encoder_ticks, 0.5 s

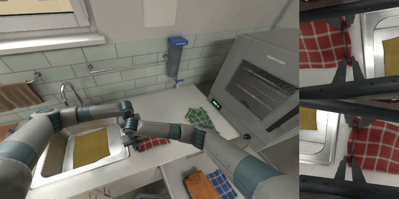R joints 49 3 -86 95 48 -97 66, 435 101 923, 2 -4 -100, 38 -92 4, 17. L joints 58 33 -87 99 61 -78 -90, 548 145 924, 2 -4 -100, -38 93 -4, 18. Torso joints 941. Base. Head 3 45. Camera 136 6 1669, 71 4 -71, 5 -100 0
2606,2080,1075,3129,2596,947,2803,17,2703,2427,1064,3177,2737,1163,1020,18,941,0,0,2048,2083,2559

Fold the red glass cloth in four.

2606,2095,1077,3137,2597,950,2795,7,2705,2409,1063,3159,2740,1161,1020,8,940,0,0,2048,2083,2559
